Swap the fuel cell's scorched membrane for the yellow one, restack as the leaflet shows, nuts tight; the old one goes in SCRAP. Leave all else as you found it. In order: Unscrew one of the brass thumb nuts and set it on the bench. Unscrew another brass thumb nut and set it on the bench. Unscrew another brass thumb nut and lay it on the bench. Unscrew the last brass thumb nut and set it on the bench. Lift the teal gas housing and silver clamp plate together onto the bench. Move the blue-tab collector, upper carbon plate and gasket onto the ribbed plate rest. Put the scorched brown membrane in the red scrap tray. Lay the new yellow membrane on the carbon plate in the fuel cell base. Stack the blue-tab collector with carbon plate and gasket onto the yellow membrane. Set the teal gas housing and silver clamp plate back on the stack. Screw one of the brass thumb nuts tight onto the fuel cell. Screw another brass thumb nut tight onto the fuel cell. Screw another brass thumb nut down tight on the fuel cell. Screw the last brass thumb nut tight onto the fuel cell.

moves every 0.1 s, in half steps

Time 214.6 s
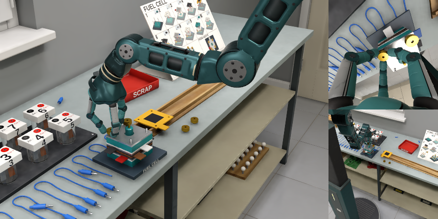C528 R462659519503600500599497490023t500480652i517510652m483510651e541602496

R502500501500444500500t500533478i461478465m538478466
R500498500500418500500t500537473i458476458m541476460
R500498500500400500500t500532479i463479467m535479469
R500498500498390499500t500533477i461477464m537478466
R500496500498388499500t500536473i458476457m540477459
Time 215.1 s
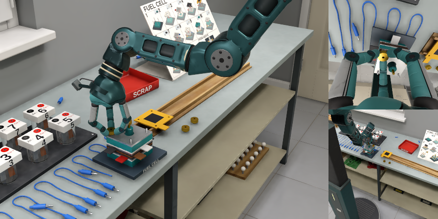C528 R463659519503600502579496561017t500483650i515509650m486508650e535598502

R500496500499390502500t500539468i455474449m543475452
R500496500499390502500
R500496500501388503500t500539469i456474450
R500498500502388504500
R501496498502390504500
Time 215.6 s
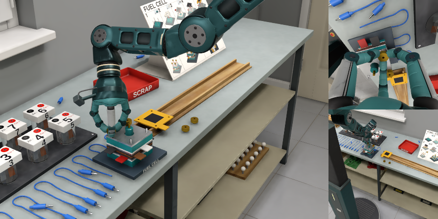C528 R462659519498600504486496599017t500483650i515508650m486508650e520586508

R501496498503390502500
R501496498504390500500
R501496498504390500500
R501496498504390500500
R501496498504388500500
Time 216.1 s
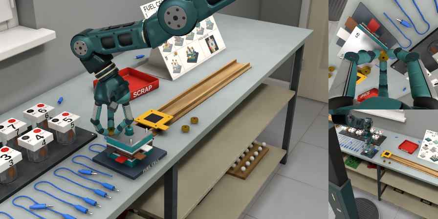C528 R462659519493600502404493527017t500483650i515508650m486508650e508575506

R501496498504388498500
R501498498504390498500
R501498498504390498500
R501496498504390498500
R501498498504388498500
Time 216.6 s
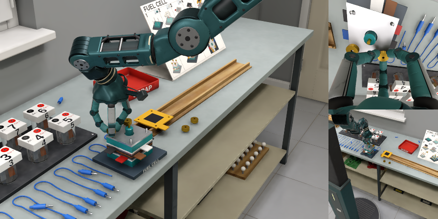C528 R462659519496600498422496438017t500483650i514508650m486508650e513583497

R501498498501388498500
R501498498500388500500
R501498498502388501500
R501498498501390503500
R503498499499388502500
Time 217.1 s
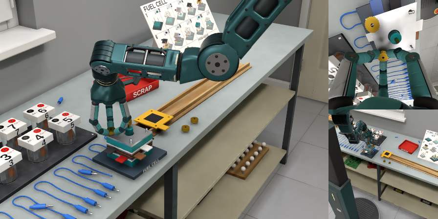C528 R462659519502600497525496403017t500483650i514508650m486508650e529596492

R503498499499388502500
R503496499500392504500
R503494499500408504500
R500492500500428504500
R500494500498460503500
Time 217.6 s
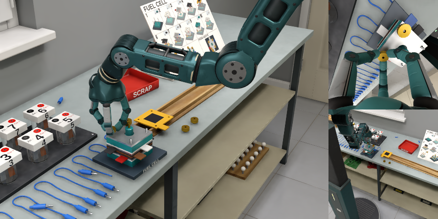C528 R462658519503600499588497454017t500483650i515508650m486508650e539601494

R500496500498486503500
Rt500537471i457474453m542476456
Rt500533477i461476462m538478465
Rt500528482i465479470m533480473
Ri465479470
Ri465479470m533480472
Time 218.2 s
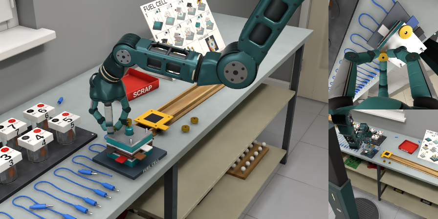C528 R462658519502600499590497456017t500483650i515508650m486508650e540602494

hold
Ri465479470m534480472
Ri465479470
Ri465479470
Ri465478470
R500488500i465478470
R500468500i465478469
R511460512500506500500i465478469
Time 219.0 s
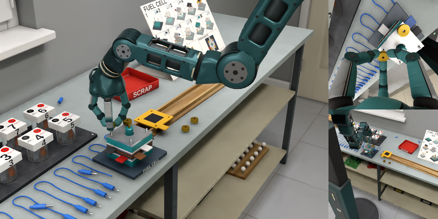C528 R462655519502600499590498456017t500483650i515509650m486508650e540602494

R534466533500518500500i465478469
R555478551501528498500i465478469
R569490564500534500500i465478469
R574498570498538499500i465478469m533480472
R575500573499540497500i465478469m533480472
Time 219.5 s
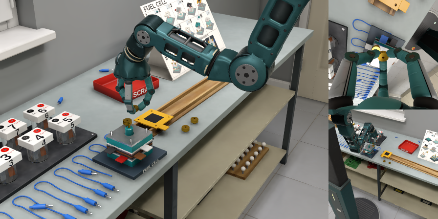C528 R479650535502600498572497431017t500483650i515508650m486508650e548605496

R575500573501540498500t500531480i463477466m535479469
R576500571501538498500i463477466m535479469
R574500570501538498500i463477466m535479469
R575500573501540498500i463477466m535479469
R575500573500540500500i463477466m535479469
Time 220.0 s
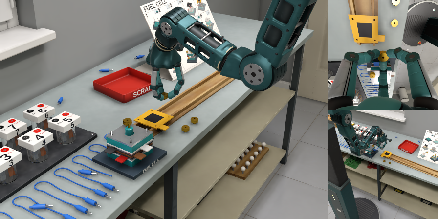C528 R500650555501600497541497409017t500483650i515508650m486508650e556606499

R575500573500538500500t500534475i460475459m539477462
R574500570501538498500t500530480i464477467m535479470
R576498571503538499500t500529481i465478469m533480472
R574500570503538499500t500533478i462476463m537478466
R571504568501538498500i462476462m537478465
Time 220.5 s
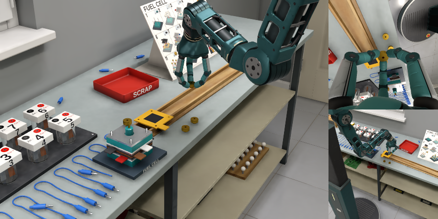C528 R521650575499600497506497400017t500483650i515508650m486508650e559605505

R560518559501532498500i462476462
R549538547501524498500t500536473i459474456m540476459
R530562528501516498500t500539469i456473449m543474453
R513582513i456473449
R502592504i456473449
